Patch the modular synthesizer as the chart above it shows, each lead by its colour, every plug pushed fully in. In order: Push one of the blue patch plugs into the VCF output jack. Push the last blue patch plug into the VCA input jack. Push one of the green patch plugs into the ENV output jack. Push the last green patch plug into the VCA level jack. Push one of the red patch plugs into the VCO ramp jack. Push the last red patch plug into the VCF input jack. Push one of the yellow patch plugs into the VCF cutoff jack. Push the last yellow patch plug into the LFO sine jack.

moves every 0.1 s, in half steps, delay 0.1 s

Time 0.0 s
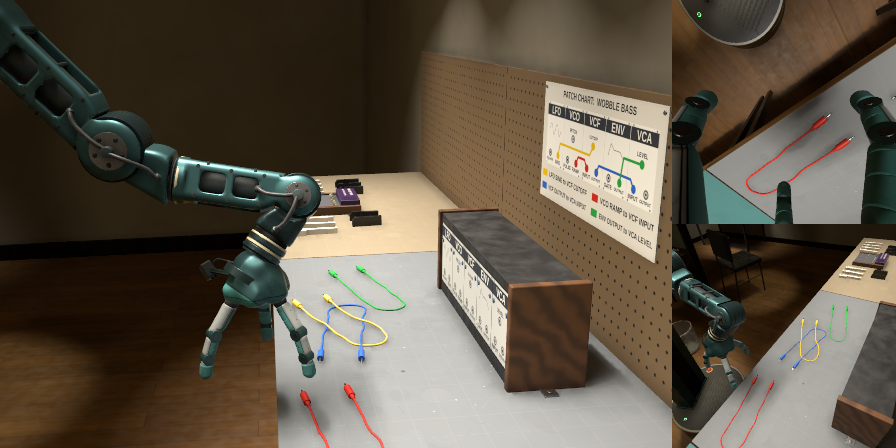C515 R469617496500600500587500549148t500416653i573542653m427542653e422539504

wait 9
R500502500500500498500
R504508500494504490500t500506500i495497500m505497500
R508516500491510482500t500512500i490494500m510494500
R510518502487514471500t500511500i490494500m510494500
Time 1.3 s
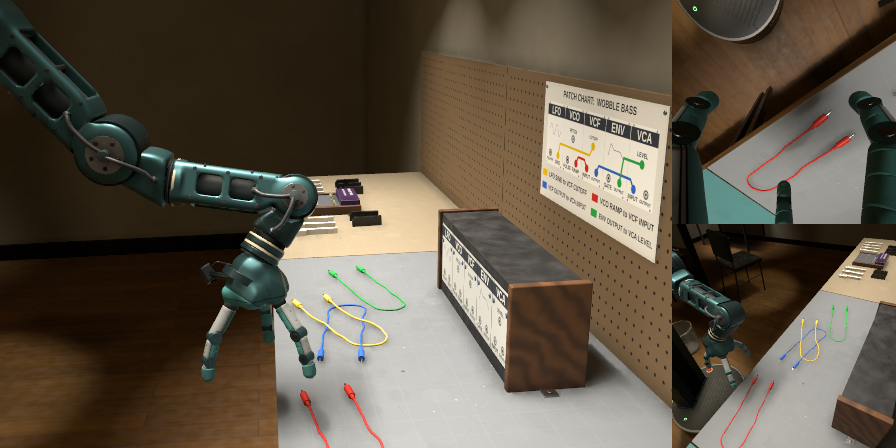C515 R470618496505600497588497547144t500419653i570540653m430540653e421540504

R506516502486518461500t500509500i491495500m509495500
R492504500486526457500t500506500i491495500m509495500
R478492497488534455500t500505500i491495500m509495500
R472488497488540457500t500505500i491495500m509495500
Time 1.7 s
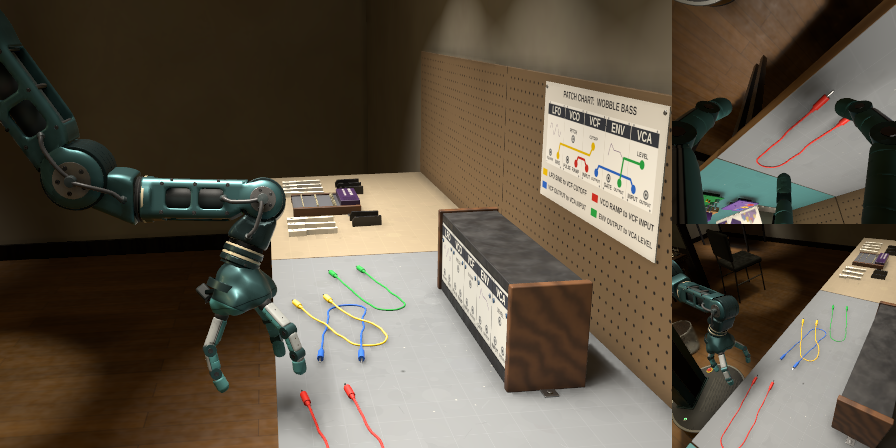C515 R471620496531594484591476533117t500432653i557533653m443533653e407549506

R472488495490544460500t500507500i491495500m509495500
R476490495494546460500t500508500i491495500m509495500
R478494495498546462500t500508500i490494500m510494500
R476496493500548462500t500508500i490494500m510494500
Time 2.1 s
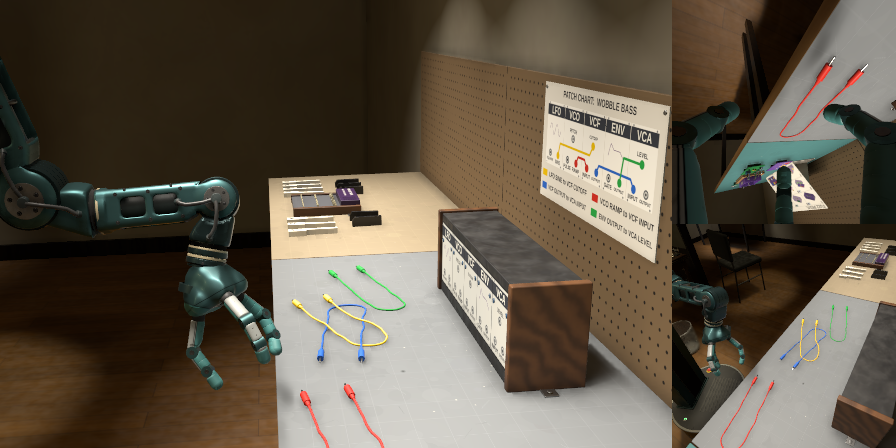C515 R466617495549580465586450506096t500440653i547527653m453527653e389556506

R476496493504548462500t500508500i490494495m510494495
R474494493508548462500t500508500i490494490m510494490
R474494493510548464500t500508500i490494486m510494486
R476496493511548468500t500511494i490494488m510494488
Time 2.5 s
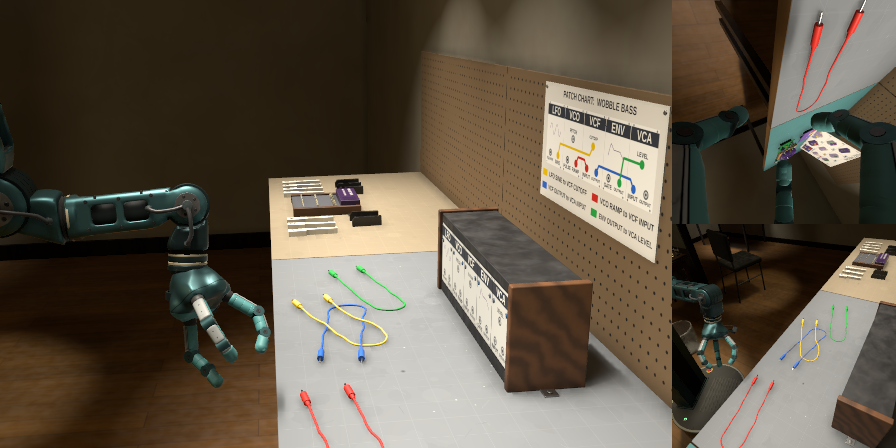C515 R460616493554567449566429476068t500450653i533519646m467519646e378558505

R478498493513550471500t500512490i491495493m509495493
R478498493515550471500t500512487i491495497m509495497
R478498493517550471500t500512489i495497499m505497499
R478498495519550473500t500510493i496498500m504498500
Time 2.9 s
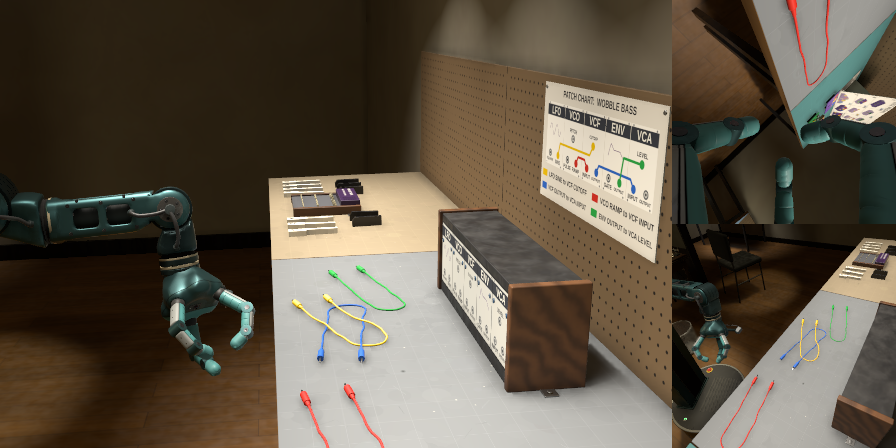C515 R455615491547561436534421449041t500465641i522513637m478513637e371559504

R478498495521550475500t500507497i498499500m502499500
R480498493523550475500t500505499
R482500493523550477500t500504500
R482500495525550479500t500495501i496498498m504498498
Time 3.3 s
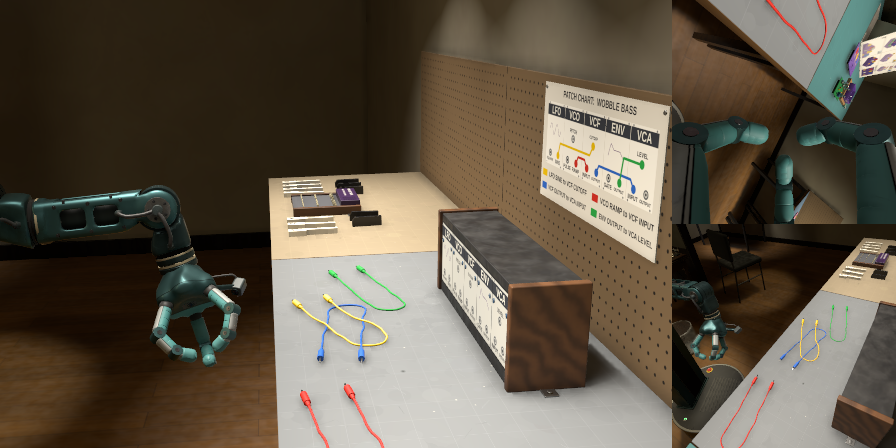C515 R451615489533565431496428431031t500474637i520511637m480512637e367559502

R484500495525550479500t500503500i499500500m501500500
R486500495525550477500
R486502495527550479500t500505499
R486502497529550479500
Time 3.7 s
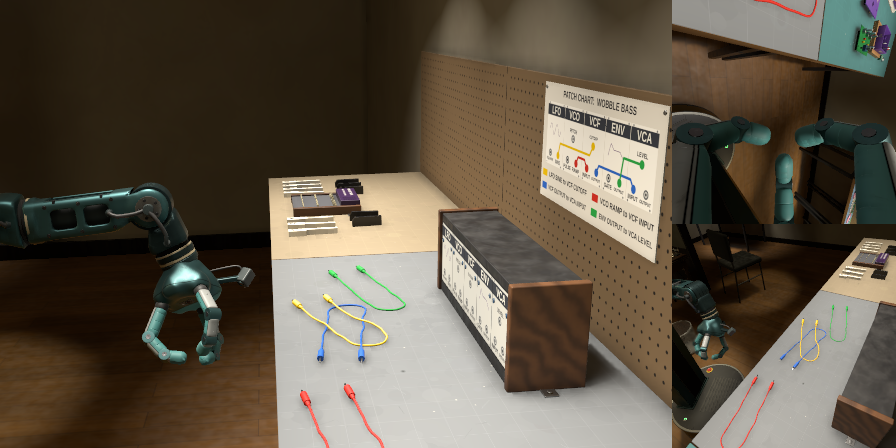C515 R447615489519573435458446427028t500477637i519511636m481511636e364559502

R488502497527548481500
R492504498525544483500
R494504498523538485500
R496502498517530489500
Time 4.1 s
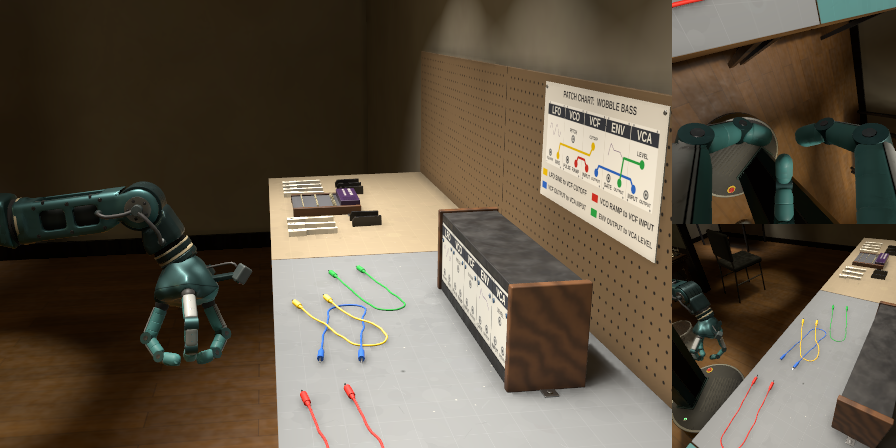C515 R444616488508584446428467438027t500477636i519511636m481511636e362559502

R498502498512522493500
hold
R500500500502502498500
hold
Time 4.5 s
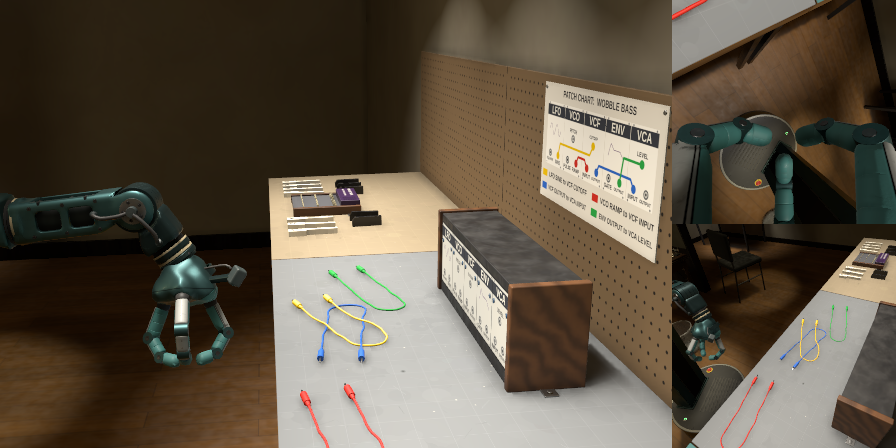C515 R444617488506587452419475446027t500477636i519511636m481511636e361559502

R500500500500500500500
hold
B506500502
B516500506
B529500511
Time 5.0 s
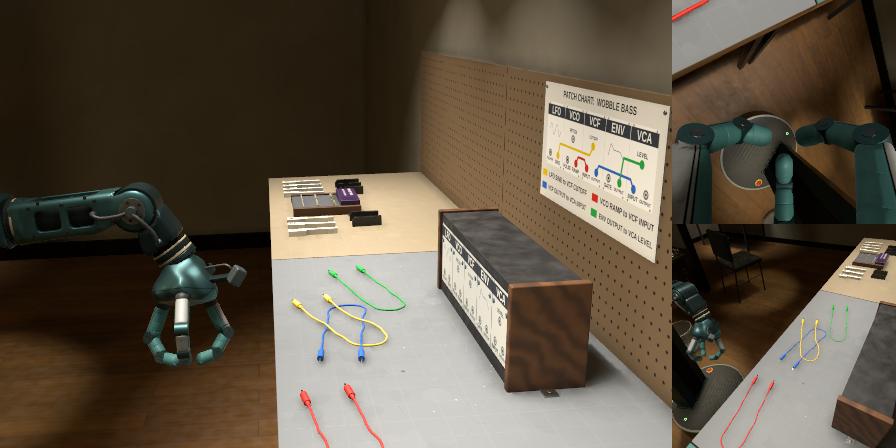C515 R444616489506588452419476446027t500477636i519511636m481511636e361559502

B539501516
B548501520
B556501521
R500500504 B562501522
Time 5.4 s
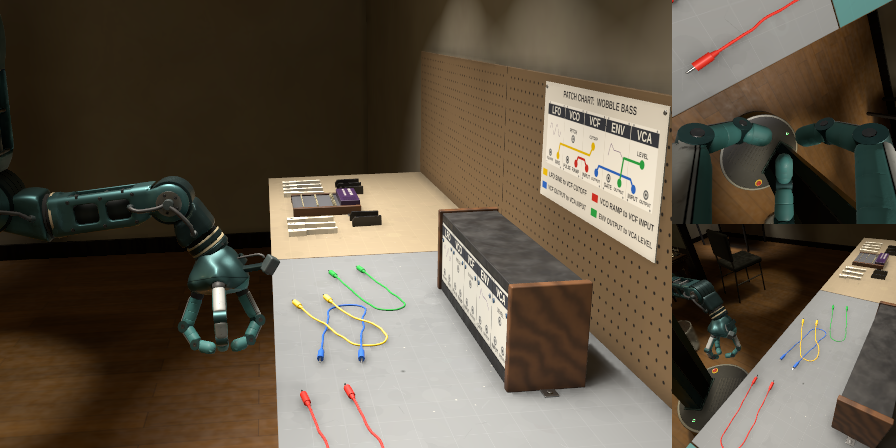C515 R458616501508588452422476442027t500477636i519511636m481511636e374559511

R500500502 B565501524
B566502525
B564502525
B560501523
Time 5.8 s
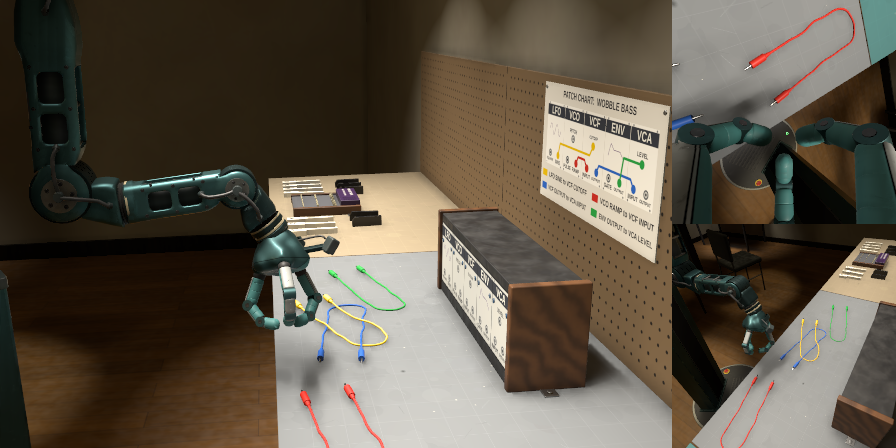C515 R481616523512588453426476437027t500477636i519511636m481511636e396559527

B556501520
B548501518
B539501515
B528501510
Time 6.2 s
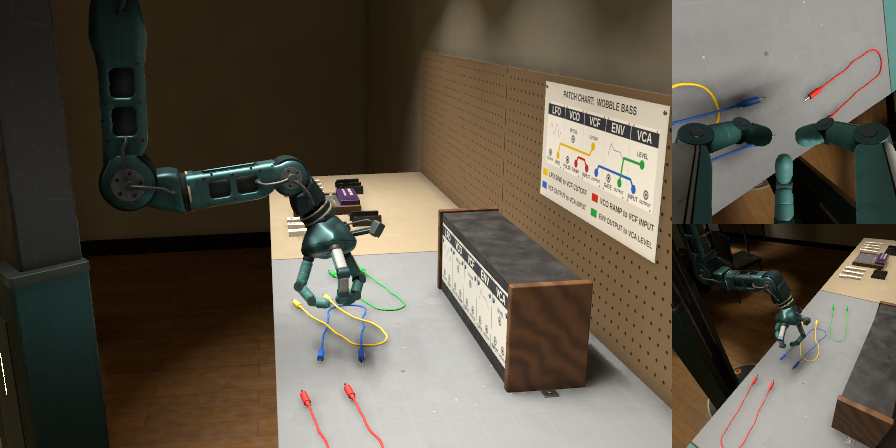C515 R500617545514587454431475432027t500477636i519511636m481511636e415559543

B517500506
hold
hold
R496512496500500500500 B500500500
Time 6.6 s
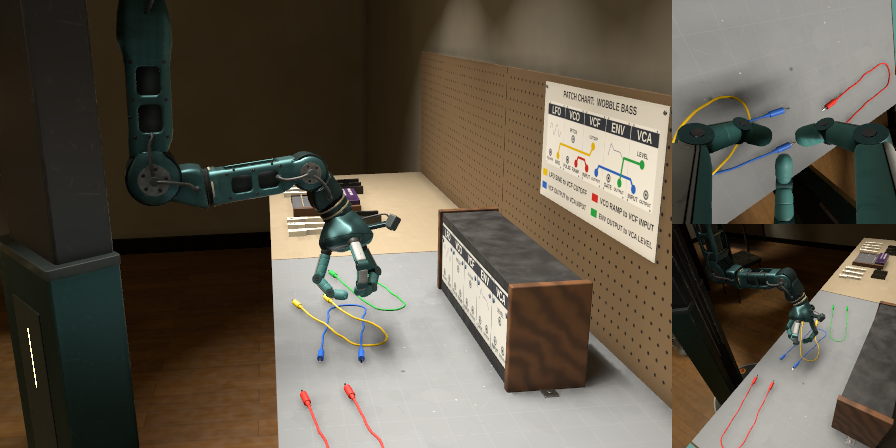C515 R506617552515587454432475431027t500477636i519511636m481511636e421559548

R498528500
R502544502
R504552502500500498500
R500546498
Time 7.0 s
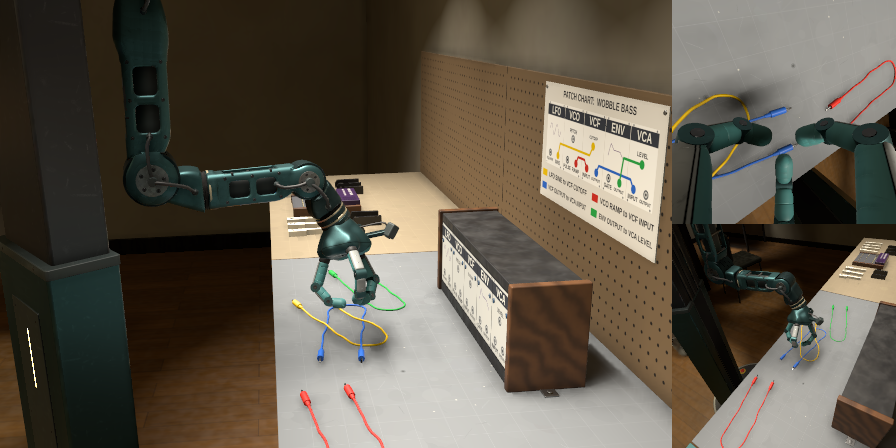C515 R505622552515587454432475431027t500477636i519511636m481511636e422559548

R498532494
R498516494502500500500
hold
hold
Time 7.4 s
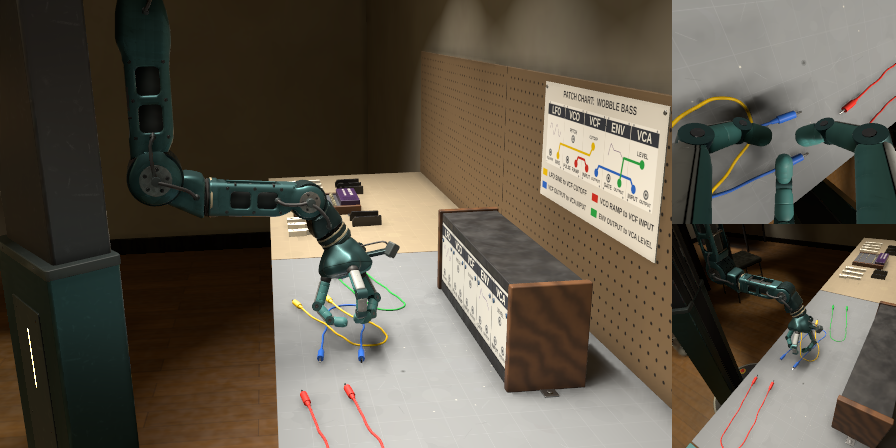C515 R506629551516587454432476431027t500477636i519511636m481511636e423559549

R500500502
hold
R500504498
R502508494
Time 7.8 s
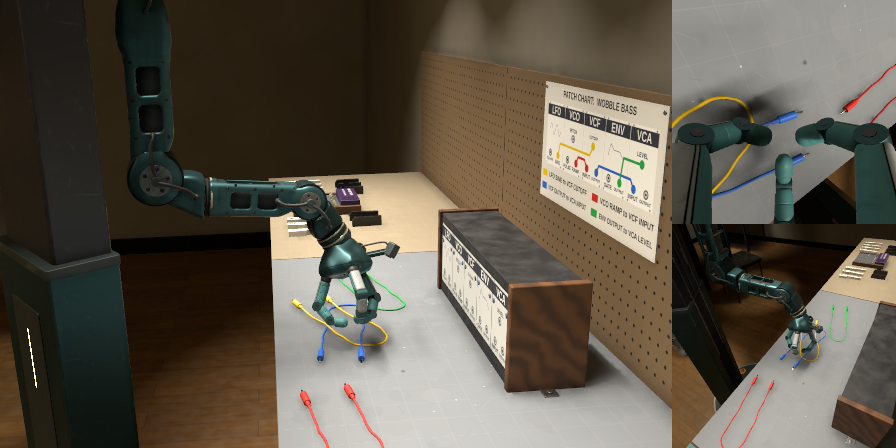C515 R506630551516588454432476431027t500477636i519511636m481511636e423559549

R504508494
R504508494
R504510494
R504510494
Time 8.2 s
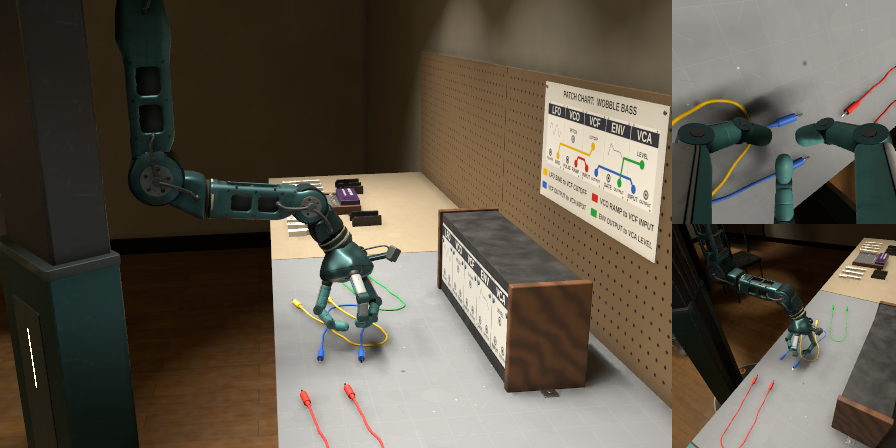C515 R506631550516588454432476431027t500477636i519511636m481511636e423559549

R504508494
R502508494
R502508494
R504510494
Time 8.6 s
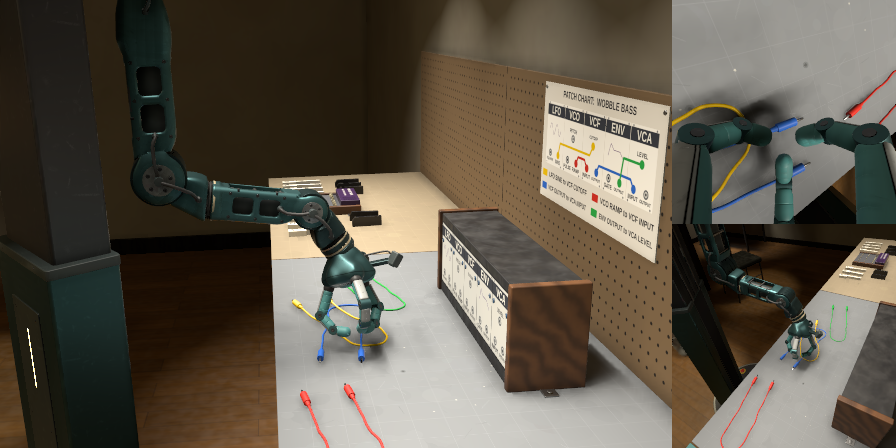C515 R507633549516588454432476431027t500477636i519511636m481511636e424559549

R504510496
R504510496
R502508494
R502508494498498500500
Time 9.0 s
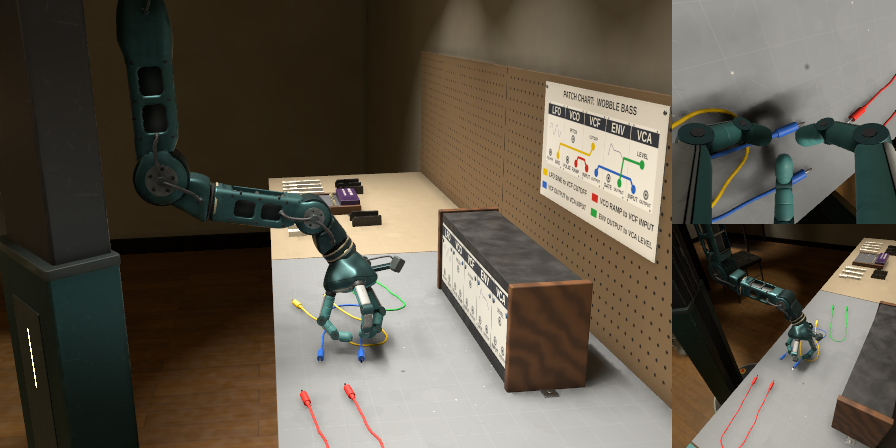C515 R508635548516588454432476431027t500477636i519511636m481511636e426559550

R504508494
R504510494
R504510494
R504508494
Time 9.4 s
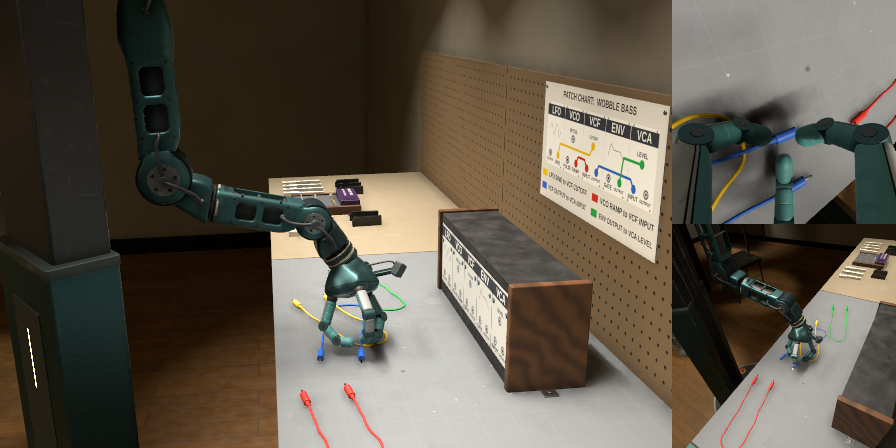C515 R508637546516587454432475431027t500477636i519511636m481511636e427559550

R502506496
R500506500
R498506500
R498506500
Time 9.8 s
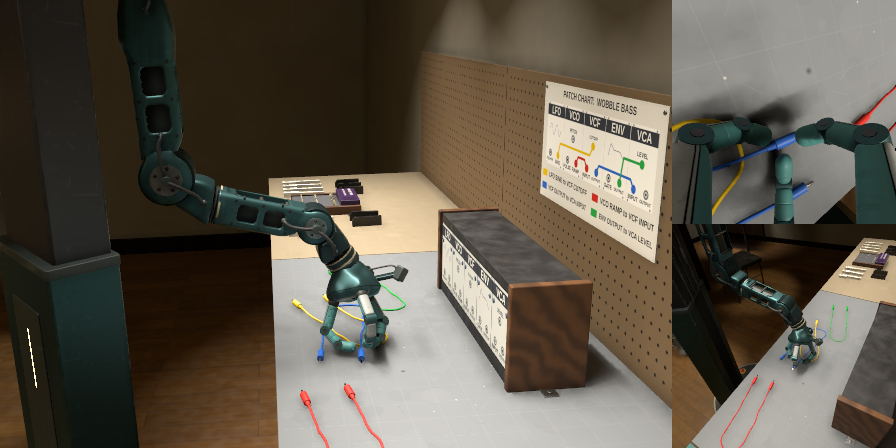C515 R509639546516587454432476430027t500477636i519511636m481511636e428559550

R500506500
hold
R500504500
R500506500
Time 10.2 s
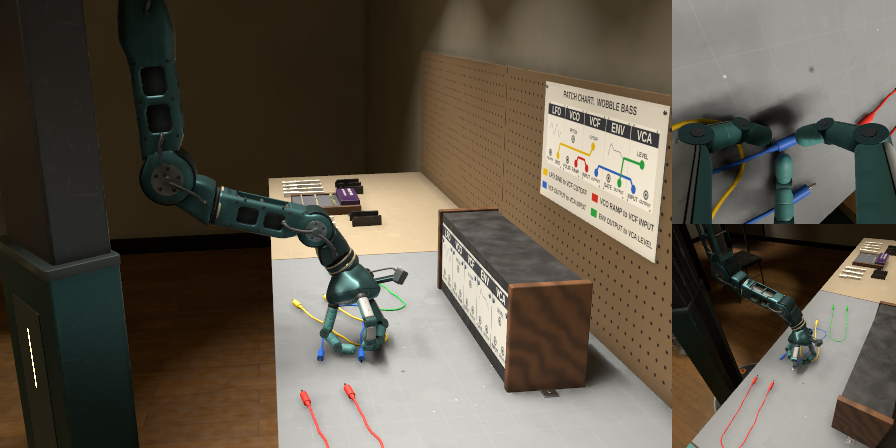C515 R509640546516587454432476430027t500477636i519511636m481511636e428559550

R500506500
R500506500
R500506500
R500500500m499501500
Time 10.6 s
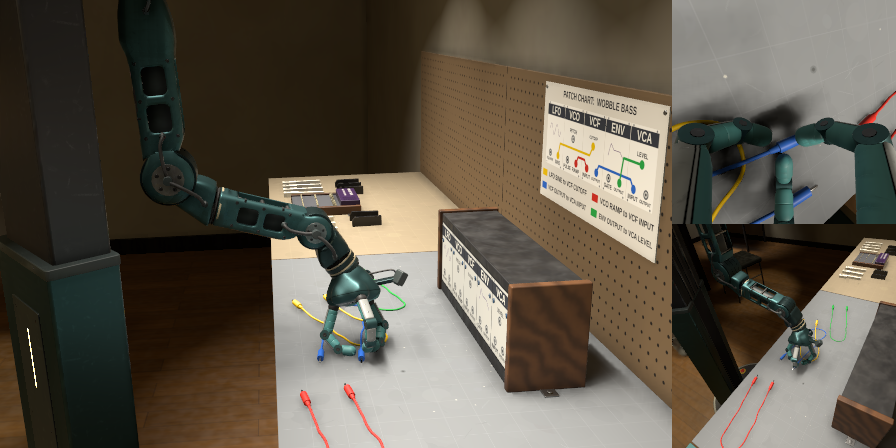C515 R509641546516587454432476430027t500478636i519511636m481511636e429559550

hold
Rt500499501
hold
hold
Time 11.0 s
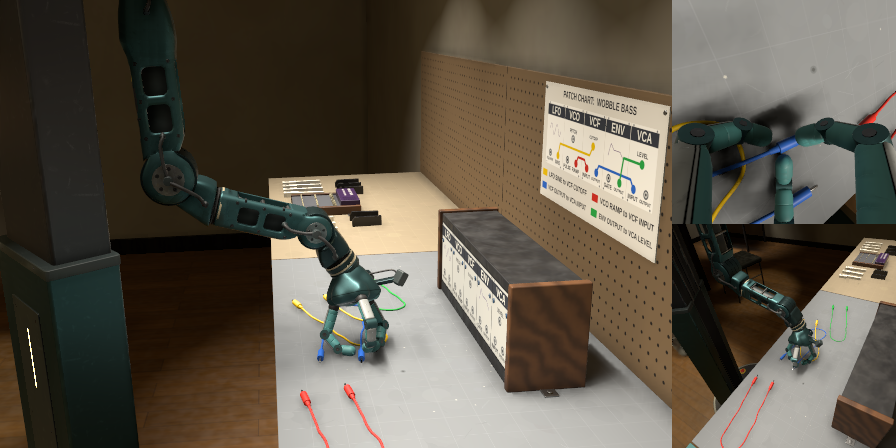C515 R509641546516587454432476430028t500478636i519511636m480511636e428559550

hold
R498504498500500502500
R498506496502498502500t500503500i498499500m502499500
R496508498t500505500i496498500m504498500
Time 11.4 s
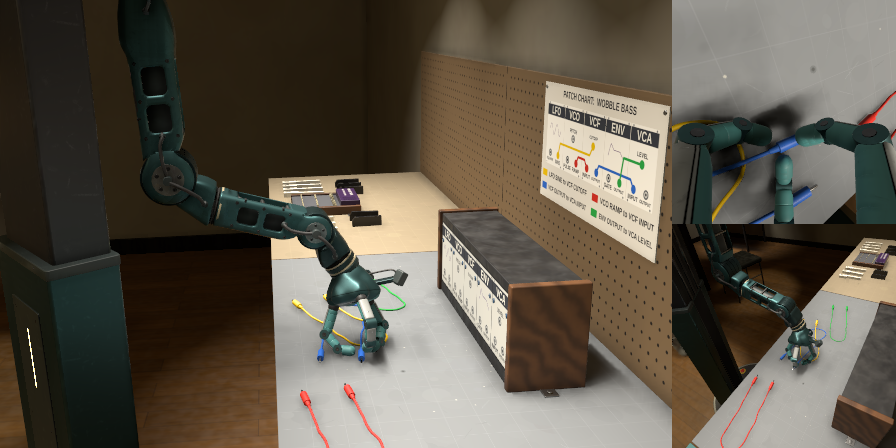C515 R509641546516587454432476430028t500478636i519511636m480511636e429559550

R496508500
R496508502498500502500m504498501
R498508502t500500499i498499499m501499500
R498508502t500503498i495497497m505497497
